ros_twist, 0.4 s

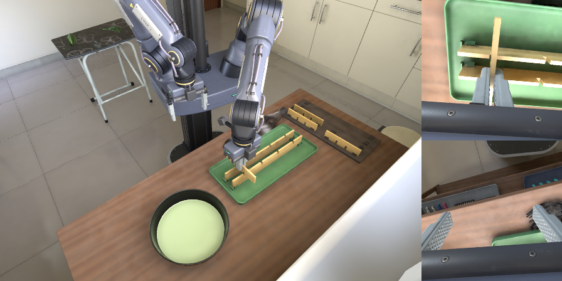R 279 -201 163, 0 0 -100, 0 100 0, 110. L 517 -130 73, 0 0 -100, -16 99 0, 5. Base. Camera 946 -443 748, -62 30 -72, 47 88 -4

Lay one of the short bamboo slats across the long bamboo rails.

right_twist: {linear: {x: 0.000, y: 0.000, z: 0.000}, angular: {x: 0.00, y: 0.00, z: 0.00}}
right_gripper: {position: 0.110}
left_twist: {linear: {x: 0.000, y: 0.000, z: -0.060}, angular: {x: 0.00, y: 0.00, z: 0.00}}
left_gripper: {position: 0.000}
cmd_vel: {linear: {x: 0.000, y: 0.000}, angular: {z: 0.000}}
